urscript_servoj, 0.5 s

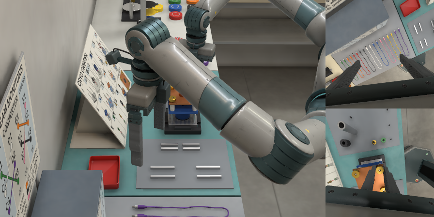R joints 111 33 -108 112 -76 78 163, 546 -131 925, 0 0 -100, -100 -3 0, 25. L joints 162 64 -134 87 -65 116 -163, 452 560 1212, 0 0 -100, 0 -100 0, 128. Torso joints 609. Base. Camera 105 1450 1979, 27 -77 -58, -94 -34 1
servoj([1.9357, 0.5676, -1.8892, 1.9533, -1.3268, 1.3530, 2.8467]) # right
rq_move(206) # right
servoj([2.8337, 1.1243, -2.3351, 1.5130, -1.1278, 2.0184, -2.8488]) # left
rq_move(0) # left
set_torso([0.609])
set_base([0.000, 0.000, 0.0000])

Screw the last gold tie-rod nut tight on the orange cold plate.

servoj([1.8823, 0.5775, -1.8174, 1.9537, -1.3569, 1.4111, 1.9326]) # right
rq_move(176) # right
set_base([0.000, 0.000, 0.0003])
